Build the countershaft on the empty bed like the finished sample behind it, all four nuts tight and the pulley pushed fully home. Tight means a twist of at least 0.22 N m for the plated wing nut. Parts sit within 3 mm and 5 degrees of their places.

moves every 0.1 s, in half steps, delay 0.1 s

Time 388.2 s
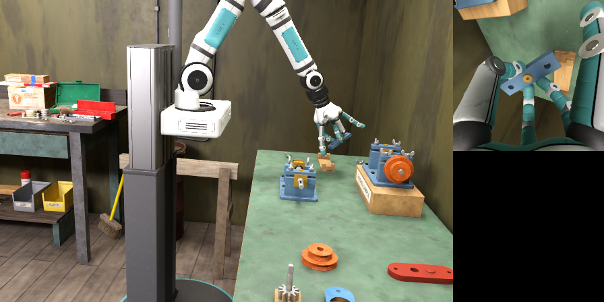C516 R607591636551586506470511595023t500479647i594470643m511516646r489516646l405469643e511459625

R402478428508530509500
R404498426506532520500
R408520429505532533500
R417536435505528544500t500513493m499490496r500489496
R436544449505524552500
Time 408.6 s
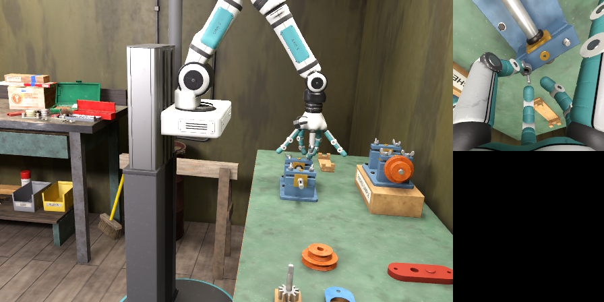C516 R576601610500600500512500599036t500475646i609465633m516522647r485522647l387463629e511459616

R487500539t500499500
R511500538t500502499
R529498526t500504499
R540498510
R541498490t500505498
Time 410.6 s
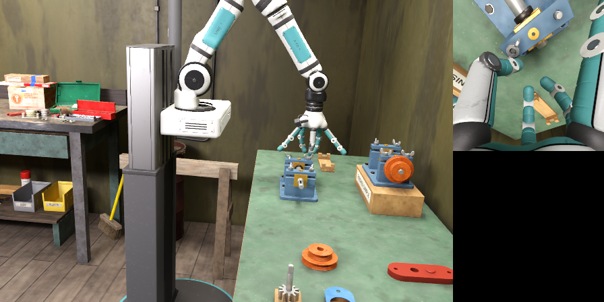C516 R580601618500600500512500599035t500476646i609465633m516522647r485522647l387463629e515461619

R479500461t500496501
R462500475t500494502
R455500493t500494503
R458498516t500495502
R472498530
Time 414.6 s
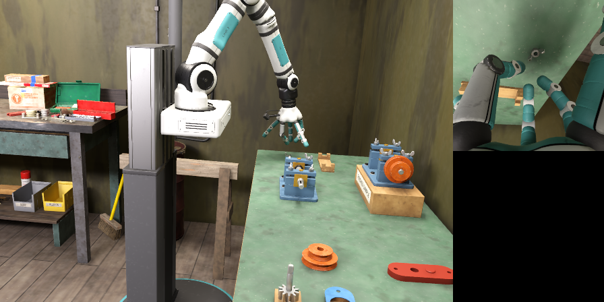C516 R572611689510599506572489568027t500479646i613464629m513518647r487518647l392465634e516467649

R499504506495502510500
R499500498
hold
hold
R497504499500500500500
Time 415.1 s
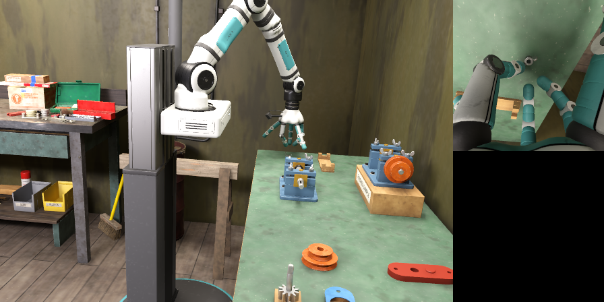C516 R572613692501600500575500566027t500479646i613464629m513518647r487518647l392465634e520471654

R497512499
R499526498
R499540498501500502500
R499546498
R499544498
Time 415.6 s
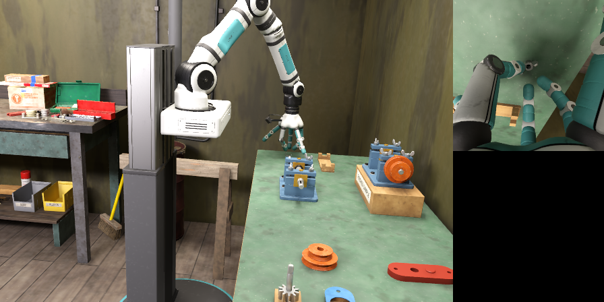C516 R572619692500600500575500566027t500479646i613464629m513518647r487518647l392465634e523475656

R496530498
R496514498
R497504499
Rm500501500
hold
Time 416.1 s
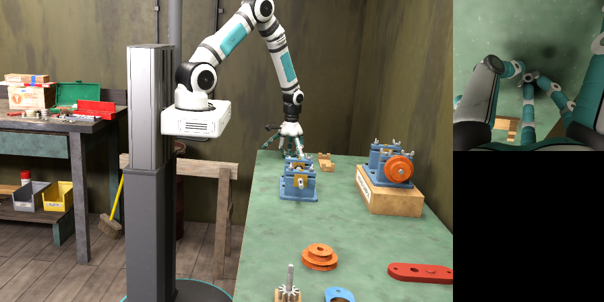C516 R572627692500600500575500566026t500479646i613464629m512517647r487517646l392465634e527479658

Rt500501500m499499500r501499500
Rt500504500m497497500r503497500
hold
Rt500504500m497496500r503497500
Rt500504500m497496500r503496500
Rt500504500
Rt500504500m497496500r503496500
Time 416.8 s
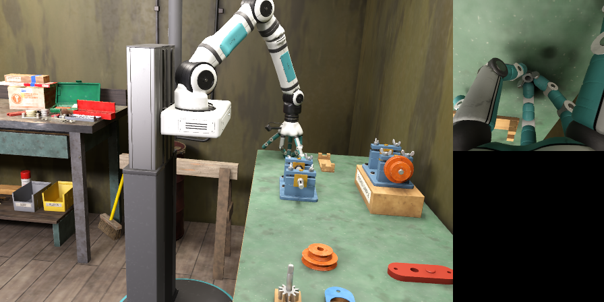C516 R572627692500600500575500566016t500484646i613464629m509513646r490513646l392465634e527479658

Rt500501500m500499500r500499500
Rt500504498i498500502m498497498r502497498l496499497
Rt500507496i495501505m496495496r504495496l499500499
Rt500508495i494502505m496494496r504494496l503501503
Ri494502505l506502505
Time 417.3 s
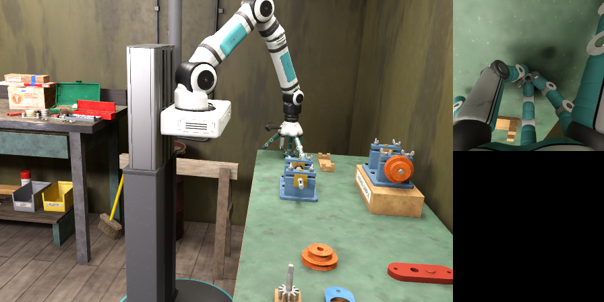C516 R572627692500600500575500566012t500485646i610464631m508511646r492512646l391465633e527479658

Rt500508495i494502505m496494496r504494496l506502505
Rt500508496i494502505l506502505
Ri494502505m496494497r504494497l506502504
Ri494502504l503501502
R498496497
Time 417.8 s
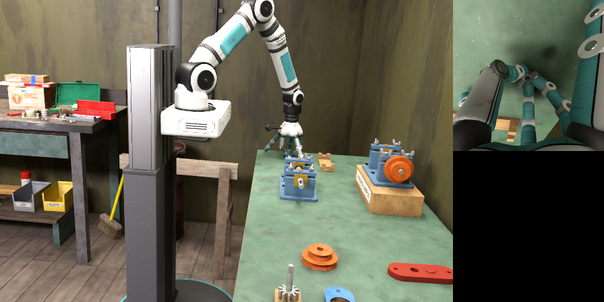C516 R572627692500600500575500566011t500486646i602467639m508511646r492512646l401468640e527479658

R498490497
R497470492t500507497i497501502m497495497r503494497l497499498
R495450484500498500500t500506497i496501502m497496497r502495497
R492428462500490500500m497497498
R489412440500484500500
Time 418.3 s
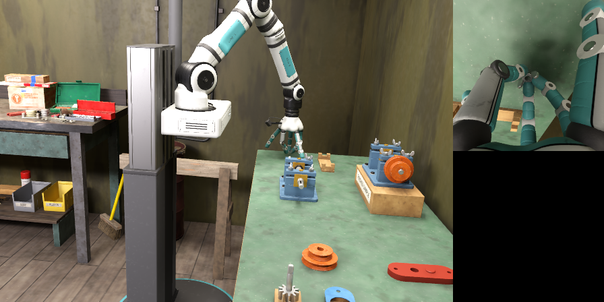C516 R572619690500600500574500568012t500485646i595469643m508511646r492512646l402468641e524475656

R487408418500480500500i498501501
R485416400498476501500t500507496i497501501m497495497r503494497
R482430388498472501500t500508495m497494496r504494496
R482446381498468501500i497501501r504493496
R480466377498468501500t500508496i498501501
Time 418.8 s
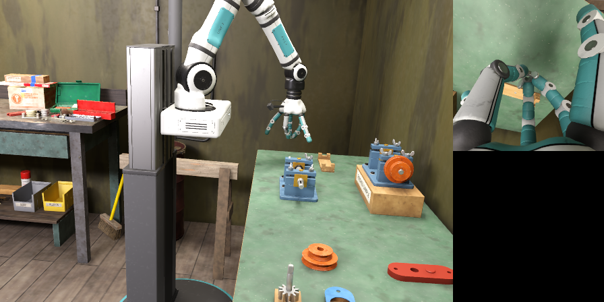C516 R568597664500600500556500583011t500486646i591470644m508511646r492512646l401468641e508459637

R481484376498468501500
R481494376498468501500
R481498376498468501500
R482500378498470501500
R482502385498472501500
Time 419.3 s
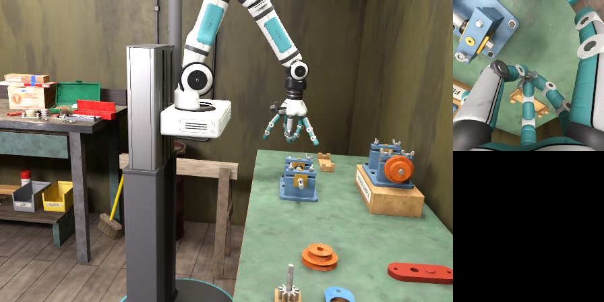C516 R563594630499600500529500596011t500485646i589471645m508510646r492511646l401468641e498454624

R485512404498476501500
R488522427498482501500
R494522454498488501500
R497518478498494501500
R497510492t500507496m497497498r503494497
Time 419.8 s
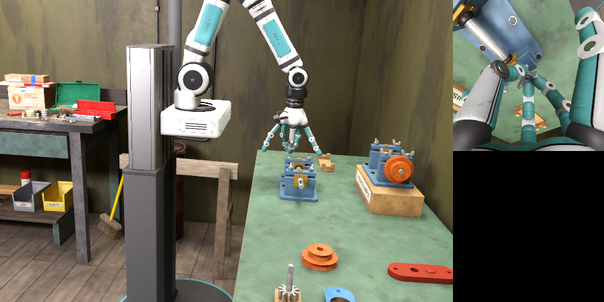C516 R560598610498600500512500599011t500485646i589471645m508510646r492511646l401468641e499454618

Rt500506497m498498499r502495498
Ri501500500
R499498498
Rm498496498
R499504498499500496500
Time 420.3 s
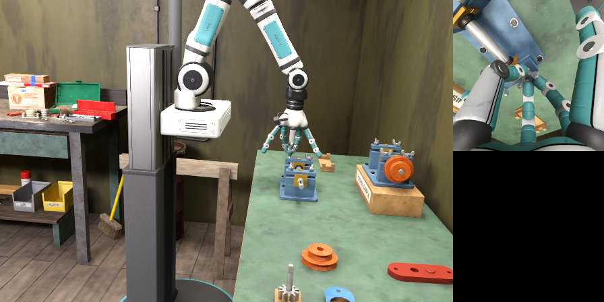C516 R560599610497600500511501599012t500485646i590471645m508511646r491512647l401468641e500455617

R497510499499500491500
R497512499497500492500
R496510498
R499506498
R499502498502502499500
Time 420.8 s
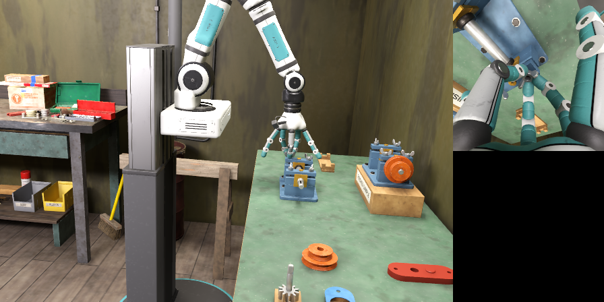C516 R560601610502600498511502599012t500485646i590471645m508511646r491511647l401468641e501455617

Rt500507496r503494497
R499500498500500500500t500508495i499500500m497496497r503494496
Rt500509495m496495497r504493496
hold
Rt500507497m497497498r503495497l499500499
Rt500502499m499499499r501498499l499500500
Rt500499500m501500500r499500500
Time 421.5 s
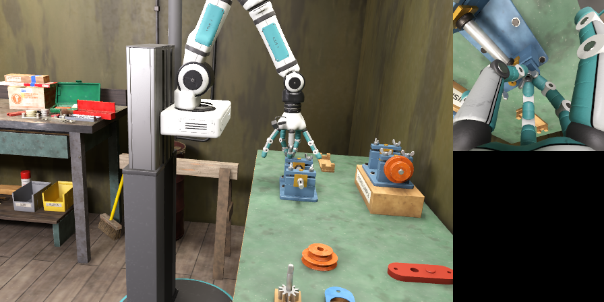C516 R560602610502600499512501599011t500485646i589471645m508511646r492511646l402468641e501455617

Rm501501500r499501500
Rt500499500
Rm501501500r499501500l501500501
Rt500497500m502503500r498502500l500500501
Rt500493499i508497496m504506500r496506500l496498497
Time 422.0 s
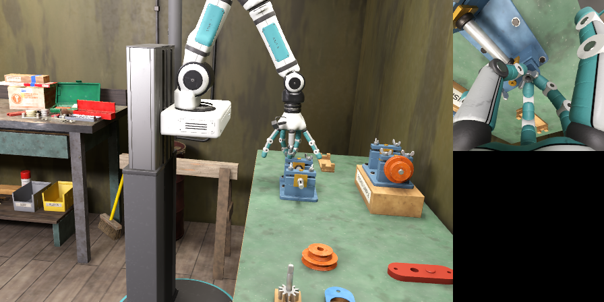C516 R560602610502600499512501599015t500483647i589471645m509512646r490513646l401468641e501455617

Rt500490500i513496492m506509500r494508500l493497495
Ri513496492r495507500l495498496
Ri513496491l491497492
Ri509497493l491497492
Ri508497494
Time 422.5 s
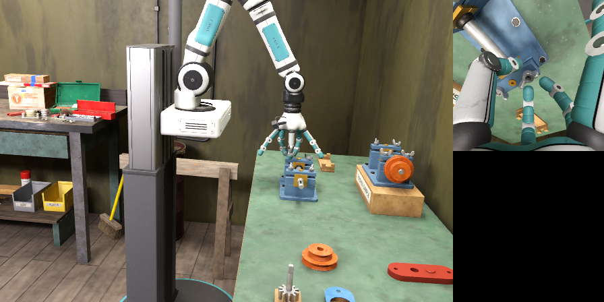C516 R560602610502600499512501599036t500473646i605466635m515521646r485521646l394465635e501455617

R497498499i506498495r500501500
R497496499
R498492497502500503500l499500499
R497490499503500505500i502499498
R485492514i503499497
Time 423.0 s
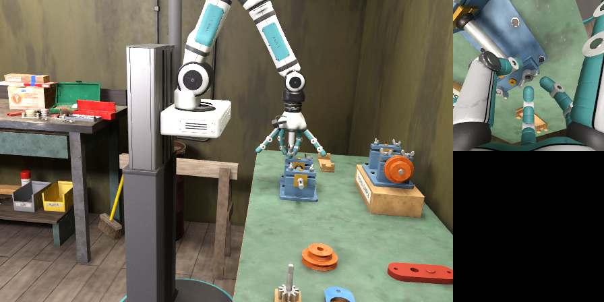C516 R560601610501600499512500599037t500473647i611464631m515521646r484522646l388464630e501455617

R471496533
R477498541i501500499
R494500542i501500499
R517500534
R534500523t500503499
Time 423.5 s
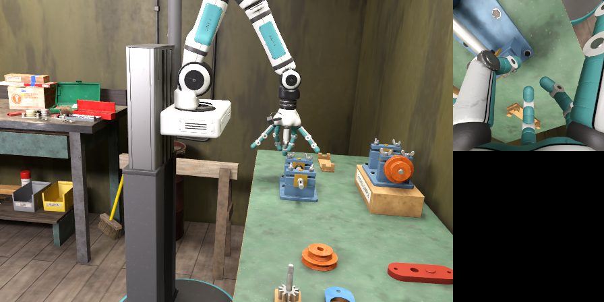C516 R557600619500600499512501599039t500470647i611464631m515521646r484522646l388464629e498454620

R540500503t500504499
R538498482t500504499
R528498465
R508500457
R484500458t500497501
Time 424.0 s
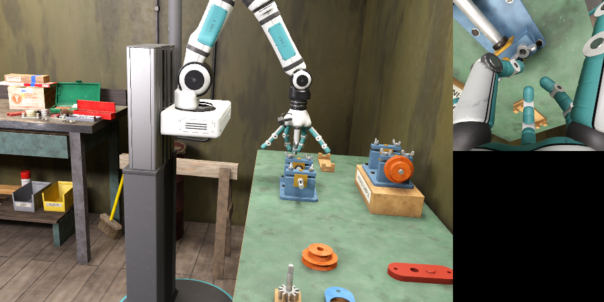C516 R565600617500600500512500599034t500477645i611464631m515521646r484522646l388464629e504456619

R466500470t500496501
R457500490t500495502
R456500510t500496501
R466500529t500497501
R486500540
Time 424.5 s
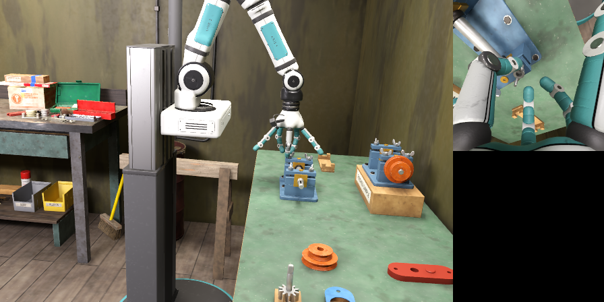C516 R557600614500600500512500599038t500471647i611464631m515521646r484522646l388464629e499454618

R508498538
R527498530t500503499
R538500511t500504499
R543500493t500505498
R535498473t500505499
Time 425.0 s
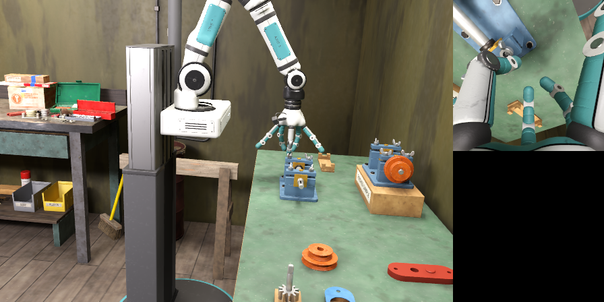C516 R562601621499600500512501599038t500471647i611464631m515521646r484522646l388464629e502455620

R519498459
R495500456t500499501
R473500463t500496501
R461500480t500494502
R455500501t500494502
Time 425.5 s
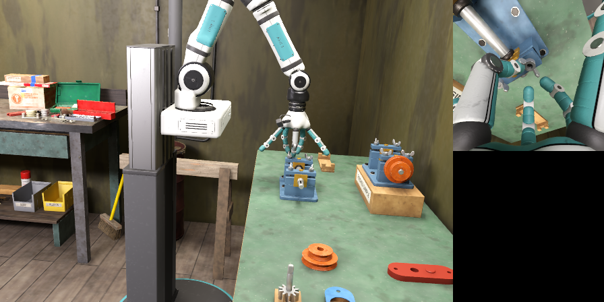C516 R562601612500600500512500599035t500477645i611464631m515521646r484522646l388464629e503456618

R462500522
R476500537t500498500
R497500540
R519498536t500502499
R534498519t500505499
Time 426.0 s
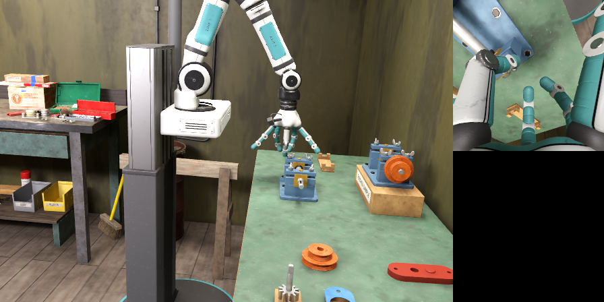C516 R557601619500600500512500599041t500468648i611464631m515521646r484522646l388464629e499454620

R542500501
R542498480t500505499
R528500463
R505500456
R483500459t500497501
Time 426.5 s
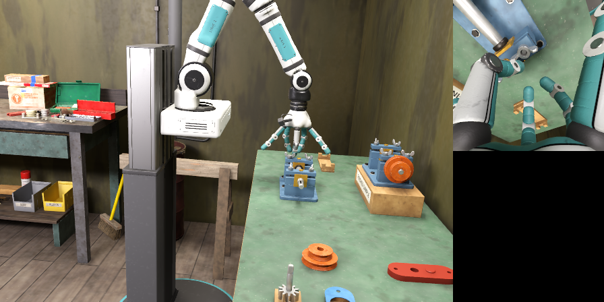C516 R566601616500600500512500599034t500477645i611464631m515521646r484522646l388464629e505456619

R464500474t500496501
R456500491t500495501
R458498513t500496501
R468498531500498500500t500497501
R487500539500490500500
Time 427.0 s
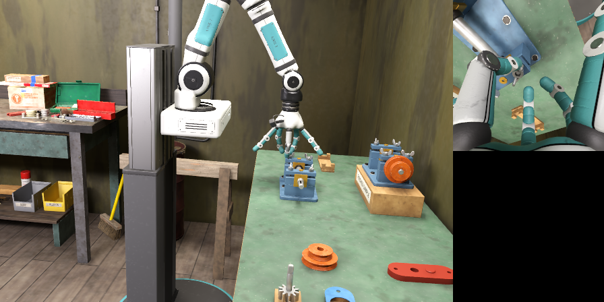C516 R557601614500600500512500599038t500471647i611464631m515521646r484522646l388464629e500455618

R506500539500482500500t500502500
R523500528501476502500
R534500511503476501500t500505499
R539498486502476499500t500505498
R527500468502474499500t500503499
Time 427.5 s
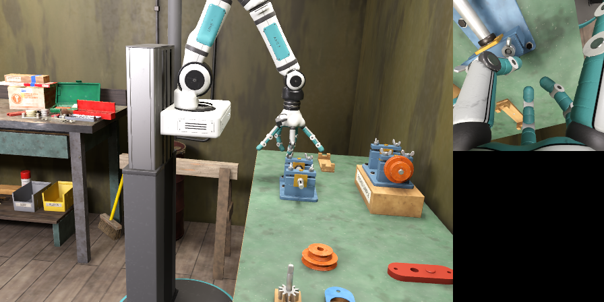C516 R561601621499600500493500600037t500473647i611464631m515521646r484522646l388464629e502455620

R508500457502474499500
R487500454499476498500t500497501
R465500465499476498500t500495502
R452500481500476500500t500495502
R450498504500476500500t500495501
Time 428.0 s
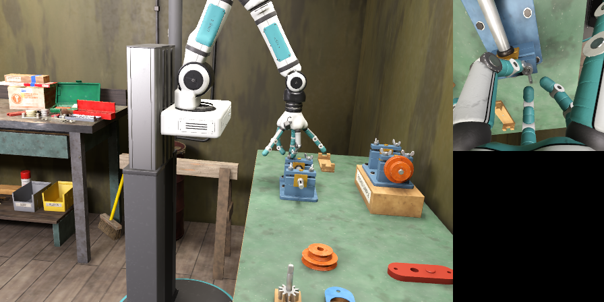C516 R559601612500600500469500595036t500474646i611464631m515521646r484522646l388464629e502455618

R457498521500478500500t500498500i502499498
R479500530
R501498531t500504499
R514498525501516502500t500505499
R520500516500534500500t500506498
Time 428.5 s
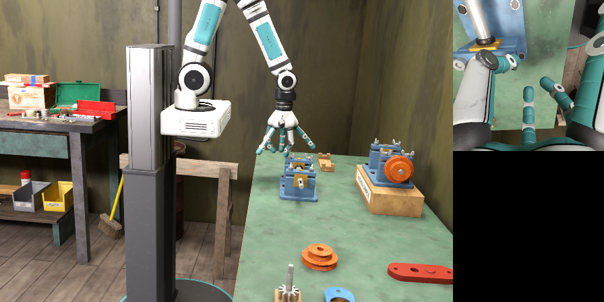C516 R553601618500600500460500591041t500467648i613463629m515521646r484522646l388464629e496454619

R525500512502542499500t500508498
R529498512502542499500t500509498
R533498510501540497500t500510497
R537500505501540497500t500511497
R540500503502540496500t500511496
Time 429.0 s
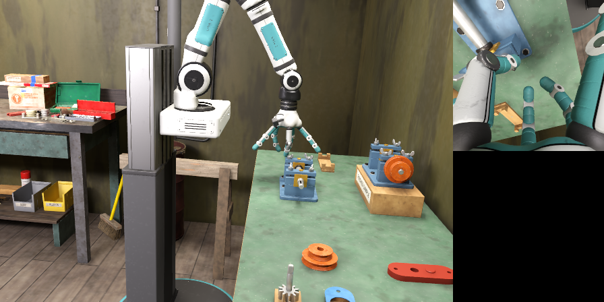C516 R557601620498600500499500600040t500468648i613463629m515521646r484522646l388464629e500455620

R544498502501540494500t500511496
R548498497501542494500t500511496
R552498492501542494500t500512495
R549498492500530493500
R544498490500514493500t500512495
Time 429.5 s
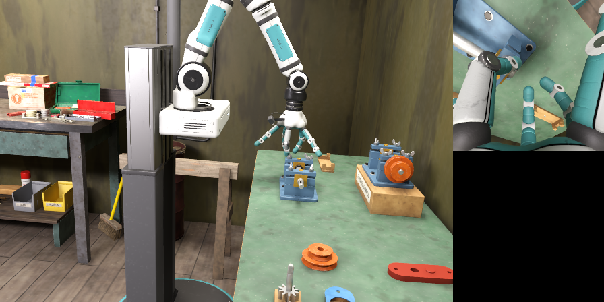C516 R561601619497600500541502591038t500471647i613463629m515521646r484522646l388464629e505456620

hold
Rt500512495
Rt500512495
hold
R533496493t500513495
R513496491
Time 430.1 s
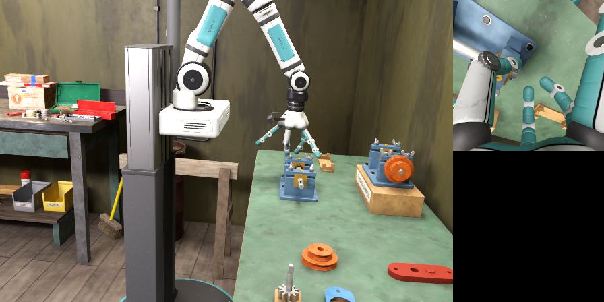C516 R562602619496600500547502588038t500472647i613463629m515521646r484522646l388464629e506457620

R490496492501488490500
R483496499501466494500
R481496508501442497500
R482498509501432497500t500502499
R484498508502438499500t500496501
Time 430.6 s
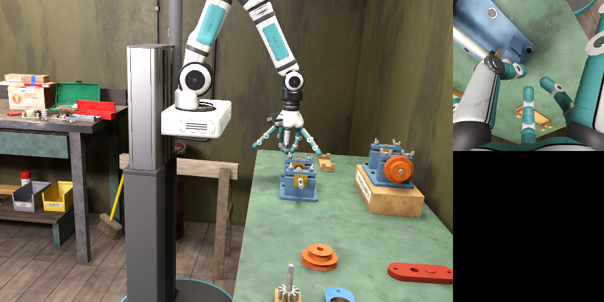C516 R558601619500600500518500598030t500484642i613463629m515521646r484522646l388464629e501455620

R498498504t500491503
R514498500500502500500t500491503
R524498496500520500500t500494503
R528498496500524500500t500495502
R533498495499524498500t500494502
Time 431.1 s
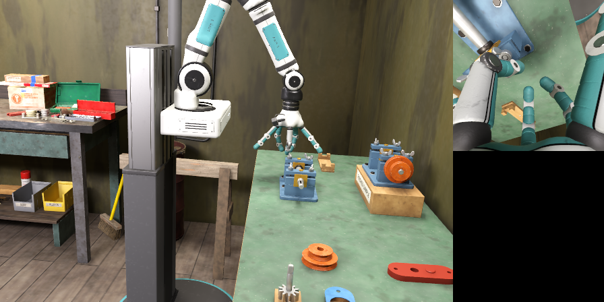C516 R559601621499600500508500600035t500476645i613463629m515521646r484522646l388464629e501455620

R532498494501520497500t500494502
R531498492501512497500t500494503
R528498491499504496500t500494503
R524498494499500496500t500492503
Rt500491503
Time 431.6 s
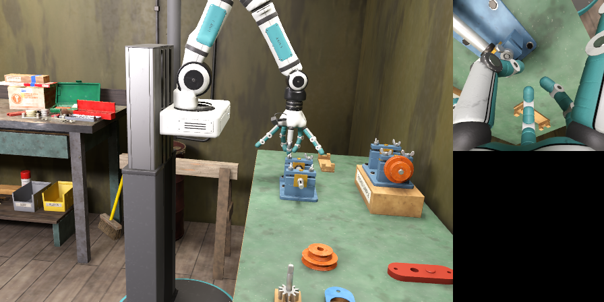C516 R561601620498600500522501598035t500476645i613463629m515521646r484522646l388464629e504456620

Rt500491503
hold
R521498491t500490503
R511498495t500490504
R502498499t500489504
R493500500t500489504
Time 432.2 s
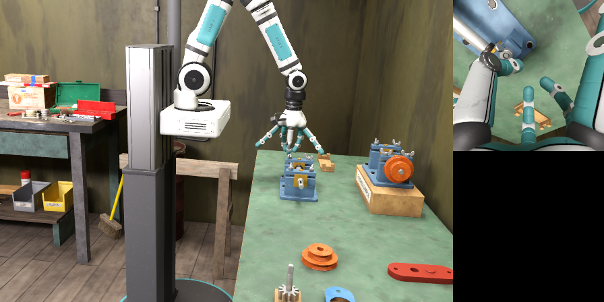C516 R561601621499600500523500597036t500475646i613463629m515521646r484522646l388464629e503456620

R488498500
R489488502
R494480499500496500500t500497501
R503478491500482500500t500502499
R513484484500466500500t500507497
